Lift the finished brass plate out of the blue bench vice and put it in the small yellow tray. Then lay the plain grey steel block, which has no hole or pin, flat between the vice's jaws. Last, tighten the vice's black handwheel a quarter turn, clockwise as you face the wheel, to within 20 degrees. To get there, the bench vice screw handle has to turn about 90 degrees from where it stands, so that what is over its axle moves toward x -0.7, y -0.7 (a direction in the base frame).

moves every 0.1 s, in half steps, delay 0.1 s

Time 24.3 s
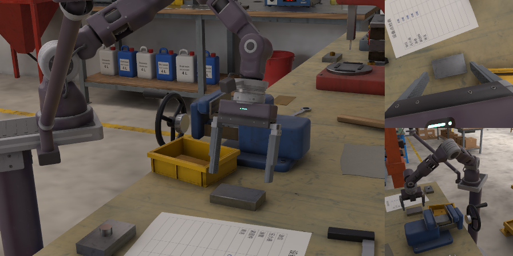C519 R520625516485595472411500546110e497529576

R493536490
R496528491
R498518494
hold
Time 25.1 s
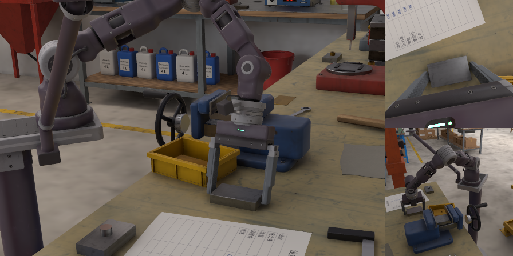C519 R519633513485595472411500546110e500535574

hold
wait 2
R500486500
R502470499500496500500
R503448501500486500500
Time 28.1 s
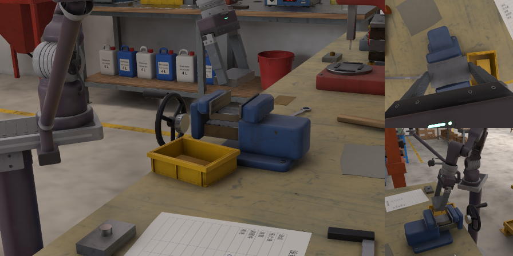C519 R523587579527595484449500414100e449495591

hold
R499494498500500500500
R500496500
hold
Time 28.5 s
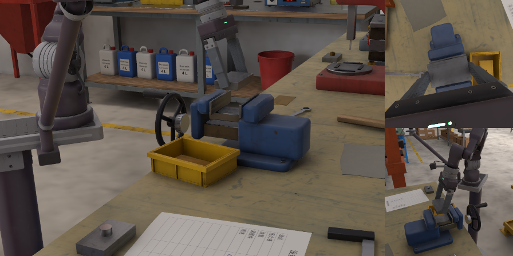C519 R523589582528595485454500411100e450495591

R500504500
R498520501
R498540501
R498552501
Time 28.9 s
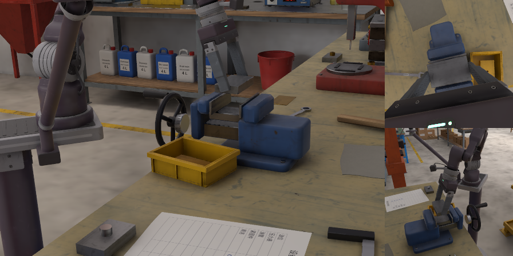C519 R523592582528595485454500411100e451496592

R497550499
R497538499
R498526501
R500520500
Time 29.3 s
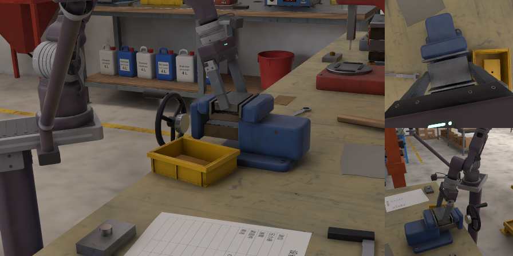C519 R523603582528595485454500411100e455500596

R500516500
hold
R498502501500500500510
hold
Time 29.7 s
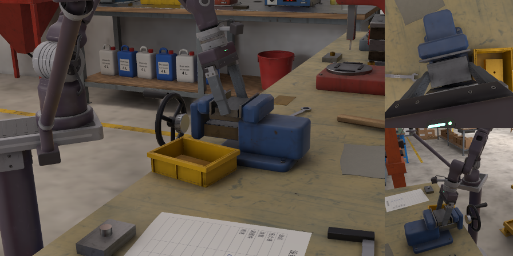C519 R523606582528595485454500411100e457501597

hold
hold
R500502500
hold
hold
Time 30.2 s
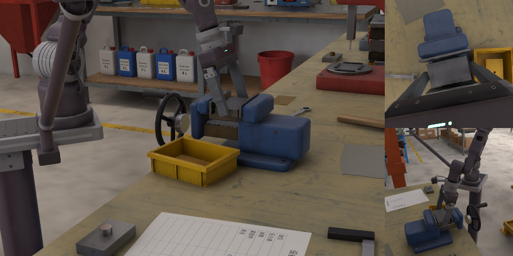C519 R523606582528595485454500411110e457502597

hold
R498482501
R493464503
R486442508e459474485
R473432513499500503460e447470483
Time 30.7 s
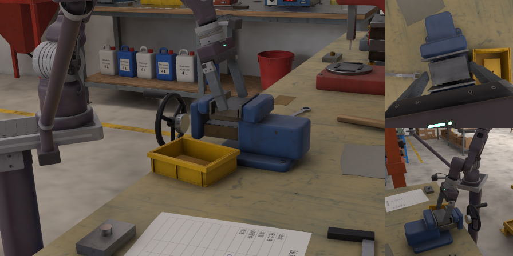C519 R522602582528595485454500411110e455500596

R447436529500500504460e433468485
R420448542498500505460e423466478
R404466551499500507460e430468467
R399478553497500508466e442470455
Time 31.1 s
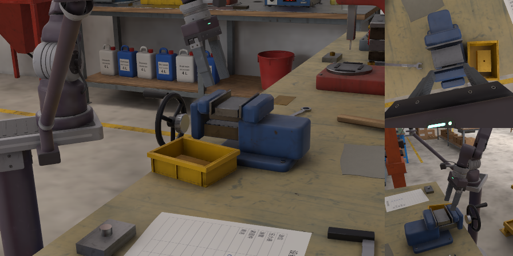C519 R510590588526595485454498411070e442493592

R395488555497500508500e456474453
R393498556497500508500e468480459
R393508556499500507500e479488470
R396518552499502507500e487494486
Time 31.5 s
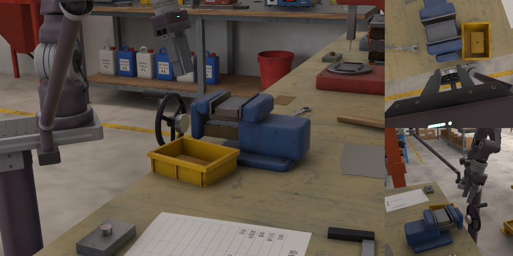C519 R493587598523596483455495411042e433488584

R408540545499502507500e499502507
R425560534499500507500e512510528
R454570519e522514536
R480566504e527516534
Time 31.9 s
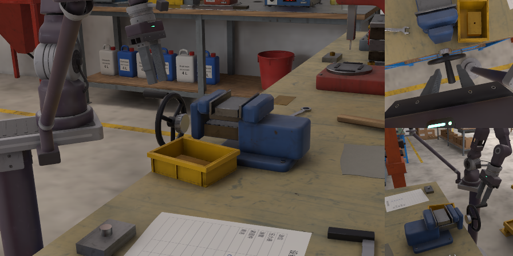C519 R474596607520596481455492411042e431488584

R493556499502500504500e528516530
R497544497e525512522
R497524499
R499510498
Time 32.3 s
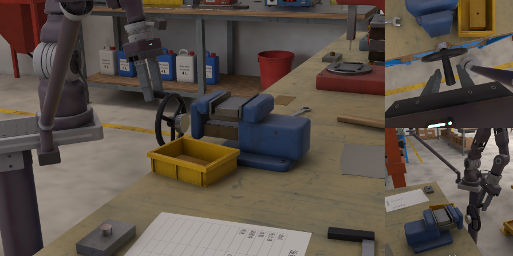C519 R472606607518596481455491411042e436491590

hold
R501500502501500502470
hold
R500500500500500500500
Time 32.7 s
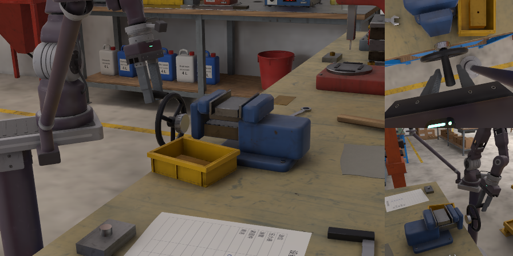C519 R472607607517597481455491411042e437492591

hold
hold
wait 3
R495500489498500501500
R489502479496500502500
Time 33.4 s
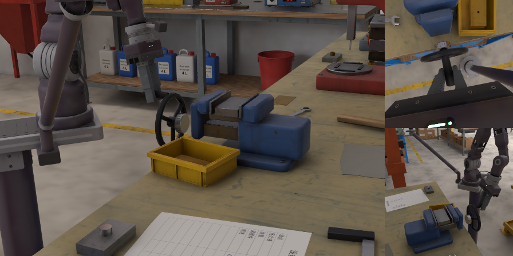C519 R472607607518597482455491411022e437492591

R483508466493500503500
R481514460489500505500
R480522457487500505500
R476530454486500508500
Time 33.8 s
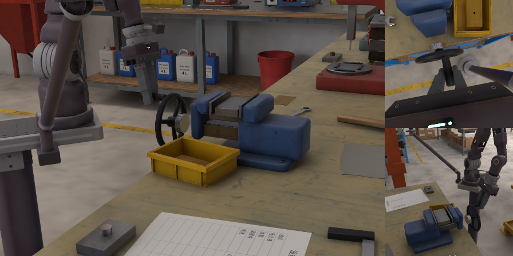C519 R470608603517597480455490411022e436491590

R477538455486500508500
R481542460487500505500
R483548464487500505500
R485550469486500508500
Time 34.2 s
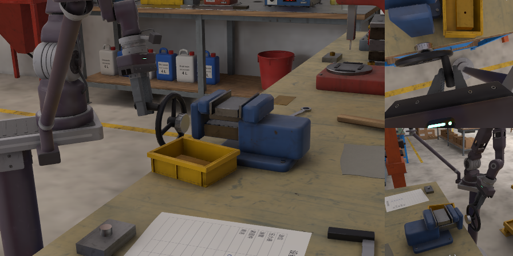C519 R467613596514596474455483412023e437494594

R488550477490500507500
R491548484491500504500
R493546490491500504500
R496538495493498503500
